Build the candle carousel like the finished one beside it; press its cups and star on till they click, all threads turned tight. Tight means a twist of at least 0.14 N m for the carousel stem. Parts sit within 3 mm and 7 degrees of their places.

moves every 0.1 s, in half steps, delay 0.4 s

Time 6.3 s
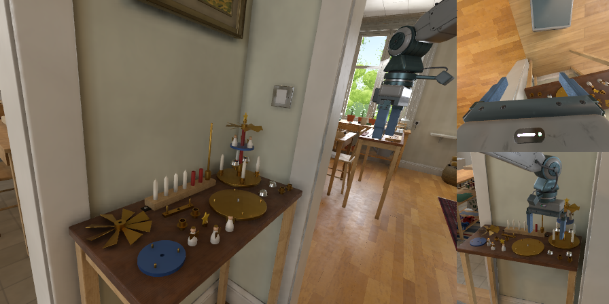C516 R602519403500600500427500432110e616433321

hold
B505500500
B517500500
B533500501
B547500501
B556500501
B558500501
B555500501
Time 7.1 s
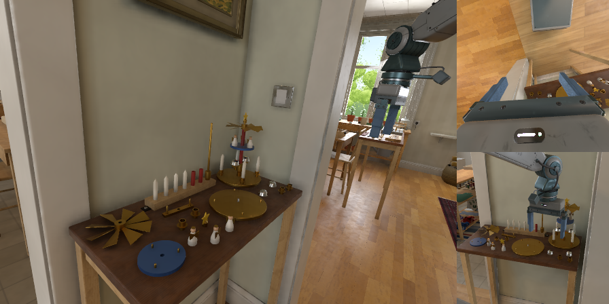C516 R601518405499600500427500432110e614433322

B545500501
B531500501
B514500501
hold
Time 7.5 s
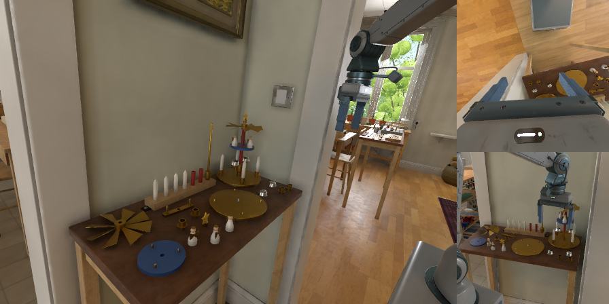C516 R584519423500600500427500432110e600433338

hold
hold
hold
hold
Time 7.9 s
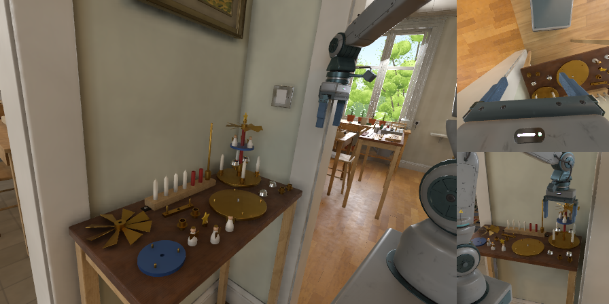C516 R576519431500600500427500432110e590433348

hold
R488528508500498500500
R476562519500496500460
R464596529500492500460
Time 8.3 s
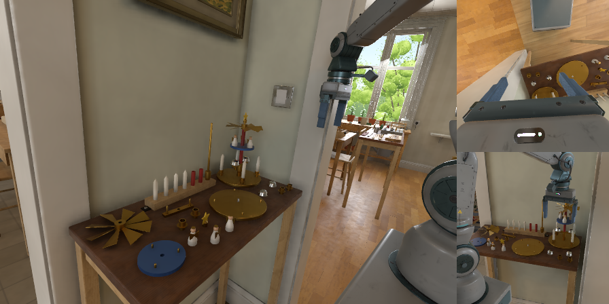C516 R576519430500600500427500432110e591433348

R458614534500490500460
R453624534500490500460
R452626535500490500463
R452626535501490502500
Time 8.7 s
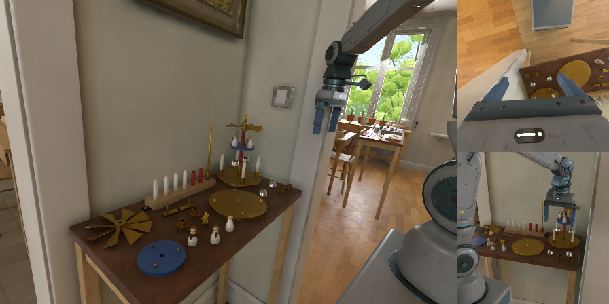C516 R574524432500600500428500431105e589434351

R452624535501490502500
R454620536503490501500
R458610534502492499500
R468582524500494500500
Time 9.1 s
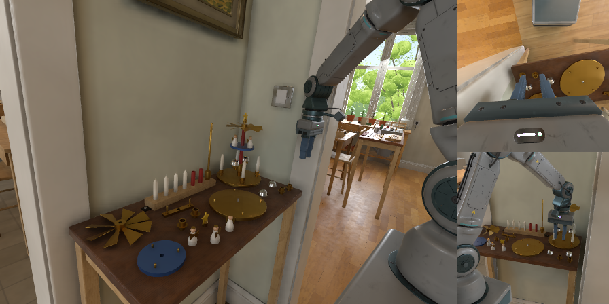C516 R564552440500600499434499425028e583441368

R480554516501496502500
R491524508
R497508502
hold
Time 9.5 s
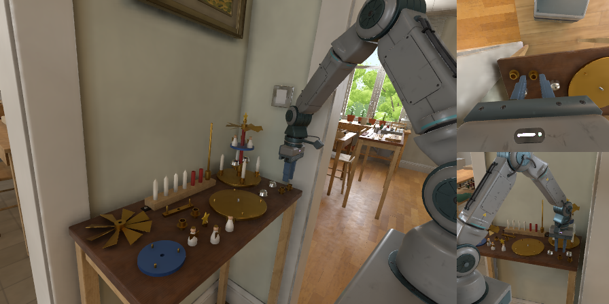C516 R555576447500600499438500421028e576453386

hold
hold
R502512499
R502522499
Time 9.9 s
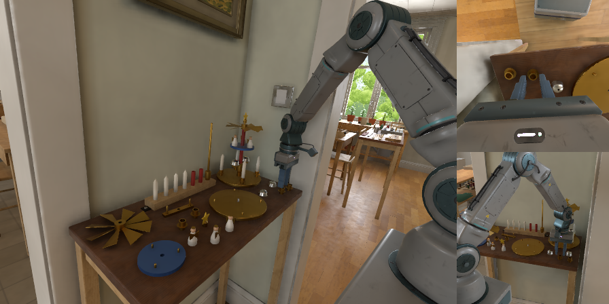C516 R553580448499600500439500420028e574458391

R502526499
R500520500
R500512500
hold
hold
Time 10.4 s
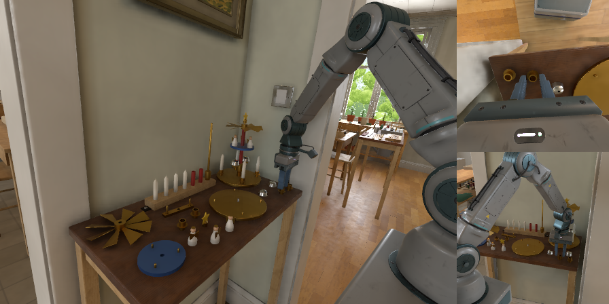C516 R553582448499600500439500421028e573459392

R500498500500498500472
hold
R500500500
hold
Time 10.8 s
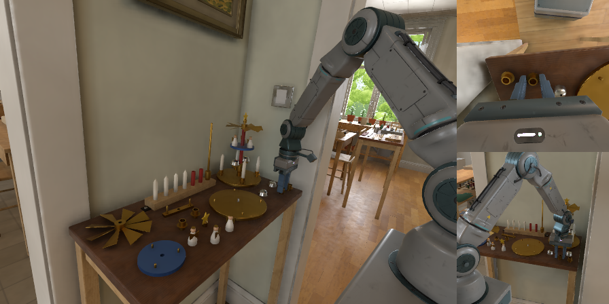C516 R553585448499600500439500421028e573460393

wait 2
R498476497
R490452490
R470440467
R448450441
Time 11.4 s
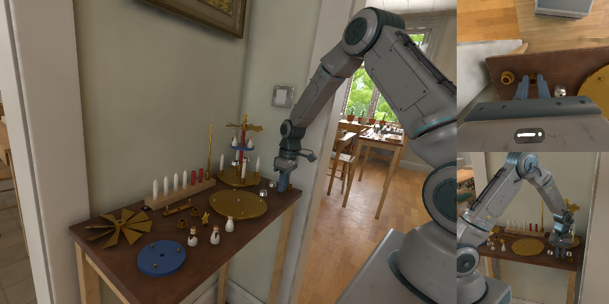C516 R553585448499600500440500420017e573460393

R431474424
R425500415
R429514420
R437516429
